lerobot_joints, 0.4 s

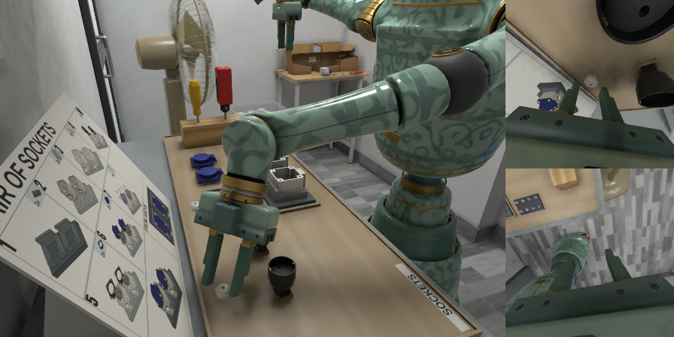R joints 142 71 -109 128 -109 124 -167, 347 -308 1121, 0 0 -100, 0 -100 0, 54. L joints 88 22 -98 39 85 -74 -86, 717 346 879, 36 34 -87, -71 71 -2, 36. Torso joints 309. Base. Camera 779 697 1236, -27 -85 -44, -95 31 -2
{"right_j1.pos": 142.0, "right_j2.pos": 71.4, "right_j3.pos": -108.5, "right_j4.pos": 128.0, "right_j5.pos": -108.6, "right_j6.pos": 124.4, "right_j7.pos": -167.0, "right_grip.pos": 49, "left_j1.pos": 88.2, "left_j2.pos": 21.8, "left_j3.pos": -97.7, "left_j4.pos": 38.8, "left_j5.pos": 85.0, "left_j6.pos": -74.4, "left_j7.pos": -86.4, "left_grip.pos": 33, "t1.pos": 308.5, "forward.pos": 0.0, "left.pos": 0.0, "turn_left.pos": 0.0}

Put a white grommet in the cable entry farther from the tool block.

{"right_j1.pos": 141.8, "right_j2.pos": 71.2, "right_j3.pos": -108.6, "right_j4.pos": 127.7, "right_j5.pos": -108.6, "right_j6.pos": 124.2, "right_j7.pos": -167.0, "right_grip.pos": 49, "left_j1.pos": 86.0, "left_j2.pos": 19.3, "left_j3.pos": -97.3, "left_j4.pos": 33.6, "left_j5.pos": 84.0, "left_j6.pos": -71.2, "left_j7.pos": -89.2, "left_grip.pos": 33, "t1.pos": 308.5, "forward.pos": 0.0, "left.pos": 0.0, "turn_left.pos": 0.0}
